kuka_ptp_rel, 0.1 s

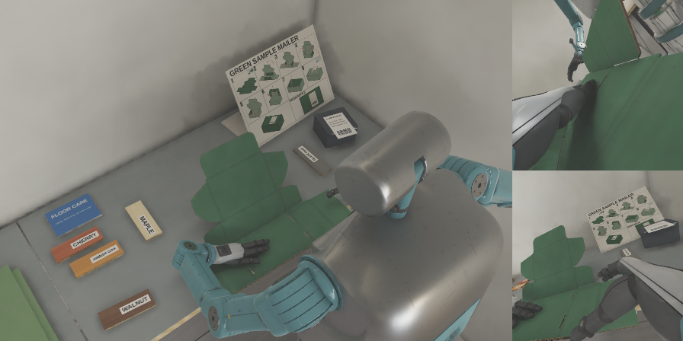R joints -21 56 -26 109 47 12 63, 340 -223 883, 27 86 -42, 95 -30 0, 96, tips 16 -12 123, 21 106 124, 4 107 125. L joints 30 12 -23 52 78 -80 -113, 428 100 778, 7 -34 -94, 28 91 -31, 30, tips 56 -104 74, 27 -144 97, 4 -153 102. Torso joints 388. Base. Camera -261 593 2181, 51 -41 -75, -62 -79 1

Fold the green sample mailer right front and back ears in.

L: GRIP(14.7)
L: SET_middle({middle_x -0.2, middle_y -1.2, middle_z -0.7})
